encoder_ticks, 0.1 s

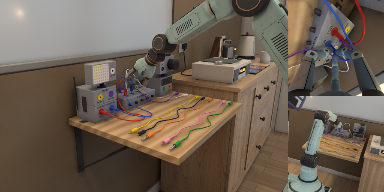R joints 4 16 90 7 17 -8, 695 -40 103, 68 -2 -73, 73 -2 68, 7, tips 0 -17 147, 9 2 143, -9 2 143. Torso joints 21. Base. Camera 17 776 348, 58 -77 -28, -80 -60 0
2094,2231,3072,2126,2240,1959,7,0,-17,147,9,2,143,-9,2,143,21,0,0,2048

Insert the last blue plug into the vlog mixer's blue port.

2093,2234,3079,2129,2230,1956,0,0,-17,146,1,1,139,-2,1,140,21,0,0,2048
